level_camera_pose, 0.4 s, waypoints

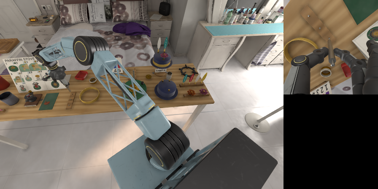R -624 728 668, -5 100 3, -79 -6 61, 9, tips 0 -17 175, 30 100 174, 0 16 177, -30 100 174. Base. Camera 870, 0 79 61, 100 0 0
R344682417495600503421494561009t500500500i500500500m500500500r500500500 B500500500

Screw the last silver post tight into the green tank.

R349680417495600503417494555000t500519491i500494502m500470485r500494502
